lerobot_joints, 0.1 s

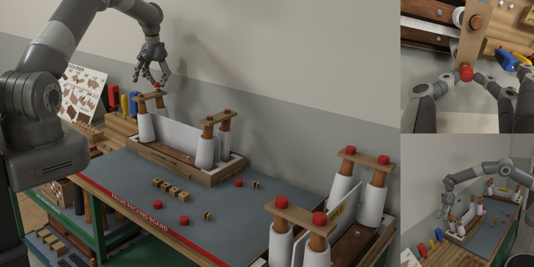R joints -36 51 -9 60 -10 70 -97, 702 404 1087, 15 11 -98, -27 96 7, 25, tips 0 -26 176, 30 98 175, 0 22 178, -30 98 175. Torso joints 857. Base. Camera -206 -923 1515, 60 70 -39, 75 -66 0
{"j1.pos": -36.1, "j2.pos": 50.9, "j3.pos": -8.5, "j4.pos": 59.7, "j5.pos": -10.1, "j6.pos": 69.6, "j7.pos": -97.4, "grip.pos": 16, "thumb_x.pos": 0.0, "thumb_y.pos": -25.9, "thumb_z.pos": 175.9, "index_x.pos": 30.3, "index_y.pos": 98.1, "index_z.pos": 174.7, "middle_x.pos": 0.0, "middle_y.pos": 22.1, "middle_z.pos": 177.6, "ring_x.pos": -30.3, "ring_y.pos": 97.7, "ring_z.pos": 174.9, "t1.pos": 857.3, "forward.pos": 0.0, "left.pos": 0.0, "turn_left.pos": 0.0}

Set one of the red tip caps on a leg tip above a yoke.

{"j1.pos": -36.0, "j2.pos": 51.0, "j3.pos": -8.5, "j4.pos": 59.7, "j5.pos": -10.1, "j6.pos": 69.5, "j7.pos": -97.4, "grip.pos": 6, "thumb_x.pos": 0.0, "thumb_y.pos": -20.9, "thumb_z.pos": 174.5, "index_x.pos": 30.3, "index_y.pos": 101.2, "index_z.pos": 173.2, "middle_x.pos": 0.0, "middle_y.pos": 15.1, "middle_z.pos": 175.5, "ring_x.pos": -30.3, "ring_y.pos": 100.1, "ring_z.pos": 173.6, "t1.pos": 857.3, "forward.pos": 0.0, "left.pos": 0.0, "turn_left.pos": 0.0}
